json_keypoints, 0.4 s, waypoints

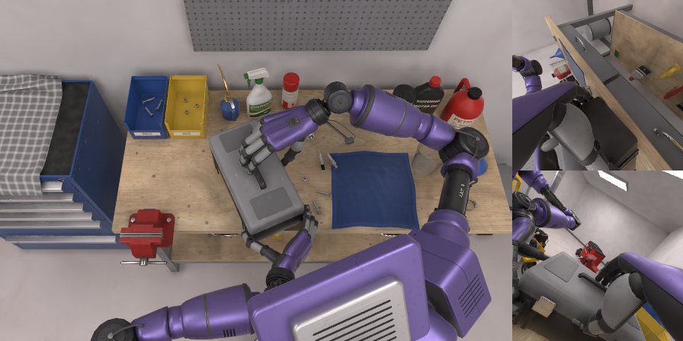R 661 -354 186, 14 35 -93, 34 86 38, 117, tips 26 11 218, 37 153 220, 7 154 219, -21 152 213, -47 149 193. L 519 -242 60, 90 -27 -33, 35 91 21, 168, tips 27 29 209, 32 -200 207, 5 -196 210, -22 -192 208, -49 -189 174. Camera 188 151 1509, 33 -31 -89, -70 -71 -1
{"right": {"points": [644.6, -396.1, 297.1, 637.4, -413.0, 160.2, 684.4, -295.3, 211.5], "thumb": [26.3, 10.8, 218.1], "index": [36.8, 153.1, 219.6], "middle": [6.8, 154.4, 219.1], "ring": [-21.4, 152.3, 212.6], "little": [-46.6, 149.3, 193.0]}, "left": {"points": [410.2, -209.9, 99.9, 551.6, -156.4, 80.5, 486.0, -327.9, 40.1], "thumb": [27.0, 28.6, 208.6], "index": [32.3, -199.6, 207.1], "middle": [4.8, -196.1, 209.8], "ring": [-21.8, -192.0, 207.6], "little": [-48.7, -188.7, 174.4]}}

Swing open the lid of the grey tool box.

{"right": {"points": [645.3, -396.7, 297.4, 635.3, -420.5, 156.3, 688.9, -286.0, 217.3], "thumb": [27.1, -4.2, 218.1], "index": [36.9, 167.8, 219.7], "middle": [6.7, 168.1, 219.1], "ring": [-21.9, 168.5, 212.7], "little": [-47.4, 164.4, 187.4]}, "left": {"points": [411.3, -212.4, 91.8, 553.0, -158.7, 75.8, 487.2, -328.3, 28.3], "thumb": [27.2, 6.0, 213.4], "index": [36.4, -182.1, 213.4], "middle": [6.9, -188.8, 211.5], "ring": [-21.6, -188.9, 208.5], "little": [-48.6, -188.5, 174.6]}}
